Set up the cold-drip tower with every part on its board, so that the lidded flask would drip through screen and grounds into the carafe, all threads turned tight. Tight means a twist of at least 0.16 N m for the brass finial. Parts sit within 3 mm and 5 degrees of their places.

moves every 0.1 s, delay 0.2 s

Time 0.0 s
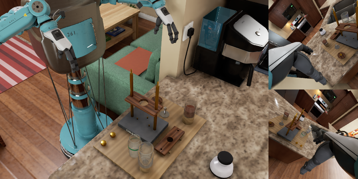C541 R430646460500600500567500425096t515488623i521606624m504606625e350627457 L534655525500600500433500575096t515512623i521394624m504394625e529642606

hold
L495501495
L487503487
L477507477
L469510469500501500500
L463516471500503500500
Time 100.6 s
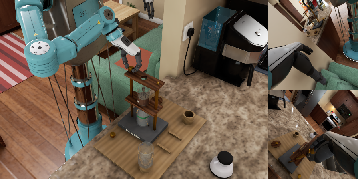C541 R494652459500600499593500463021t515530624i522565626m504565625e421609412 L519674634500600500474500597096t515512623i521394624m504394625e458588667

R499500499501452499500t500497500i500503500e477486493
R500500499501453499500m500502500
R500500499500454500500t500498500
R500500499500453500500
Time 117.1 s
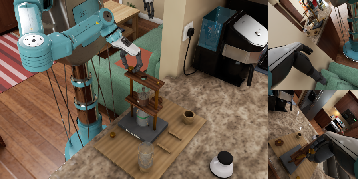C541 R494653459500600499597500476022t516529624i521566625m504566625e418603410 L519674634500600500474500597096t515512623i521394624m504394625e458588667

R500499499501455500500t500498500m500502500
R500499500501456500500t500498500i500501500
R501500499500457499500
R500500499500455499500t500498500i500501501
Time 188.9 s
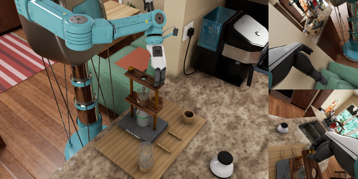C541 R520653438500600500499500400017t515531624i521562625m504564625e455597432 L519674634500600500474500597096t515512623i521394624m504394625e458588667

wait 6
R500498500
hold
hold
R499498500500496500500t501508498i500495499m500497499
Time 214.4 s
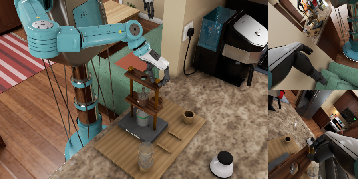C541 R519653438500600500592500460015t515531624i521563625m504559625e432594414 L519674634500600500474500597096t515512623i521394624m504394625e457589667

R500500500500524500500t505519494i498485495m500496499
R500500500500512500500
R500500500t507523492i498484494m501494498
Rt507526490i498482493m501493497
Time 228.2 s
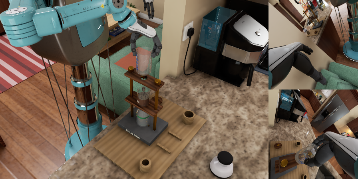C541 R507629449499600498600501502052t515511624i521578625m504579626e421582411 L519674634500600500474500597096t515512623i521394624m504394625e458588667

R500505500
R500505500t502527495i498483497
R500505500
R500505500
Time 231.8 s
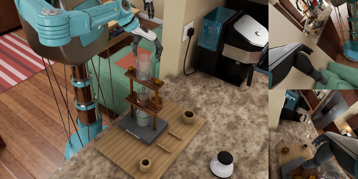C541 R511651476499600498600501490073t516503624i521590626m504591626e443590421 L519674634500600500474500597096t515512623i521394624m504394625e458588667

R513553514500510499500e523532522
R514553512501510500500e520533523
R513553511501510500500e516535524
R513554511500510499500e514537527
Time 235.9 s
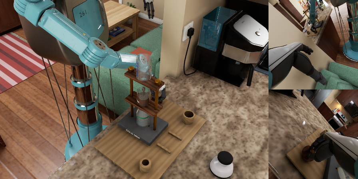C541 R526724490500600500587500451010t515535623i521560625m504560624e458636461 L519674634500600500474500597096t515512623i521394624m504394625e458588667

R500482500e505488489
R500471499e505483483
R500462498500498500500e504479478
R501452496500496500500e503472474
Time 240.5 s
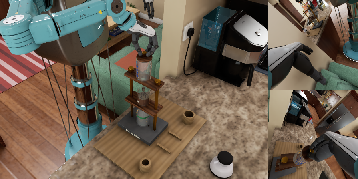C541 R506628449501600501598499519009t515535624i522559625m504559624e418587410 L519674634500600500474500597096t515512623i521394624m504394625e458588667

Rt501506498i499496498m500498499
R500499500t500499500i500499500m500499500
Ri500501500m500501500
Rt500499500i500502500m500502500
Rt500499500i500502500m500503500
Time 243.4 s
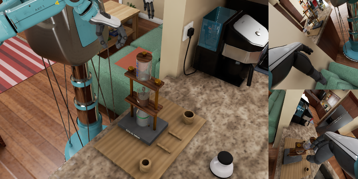C541 R477618446501600501598499519030t515525624i521569625m504569625e390587408 L519674634500600500474500597096t515512623i521394624m504394625e458588667

hold
hold
hold
hold
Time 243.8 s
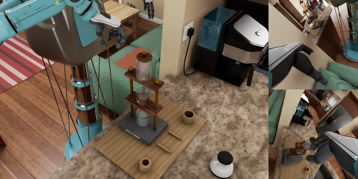C541 R477618446501600501598499519030t515525624i521569625m504569625e390587408 L519674634500600500474500597096t515512623i521394624m504394625e458588667

hold
hold
hold
hold
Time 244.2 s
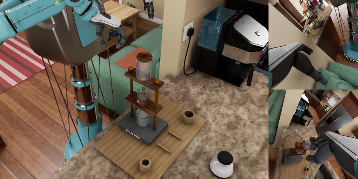C541 R477618446501600501598499519030t515525624i521569625m504569625e390587408 L519674634500600500474500597096t515512623i521394624m504394625e458588667

done
